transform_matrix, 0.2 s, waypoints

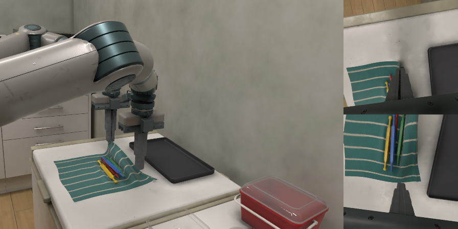R 625 119 71, 0 0 -100, 98 19 0, 0. L 578 360 71, 0 0 -100, 98 19 0, 2. Base. Camera 385 -694 483, 36 89 -28, 93 -36 8
right matrix: -0.190 0.982 0.001 0.625 0.982 0.190 0.000 0.119 0.000 0.001 -1.000 0.071; gripper: 0.000
left matrix: -0.186 0.983 -0.001 0.578 0.983 0.186 -0.001 0.360 -0.001 -0.002 -1.000 0.071; gripper: 0.002
base: 0.000 0.000 0.000

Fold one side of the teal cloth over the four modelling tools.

right matrix: -0.193 0.981 -0.003 0.628 0.981 0.193 0.001 0.121 0.001 -0.002 -1.000 0.068; gripper: 0.001
left matrix: -0.185 0.983 0.000 0.579 0.983 0.185 -0.002 0.360 -0.002 0.000 -1.000 0.072; gripper: 0.000
base: -0.001 0.000 0.000
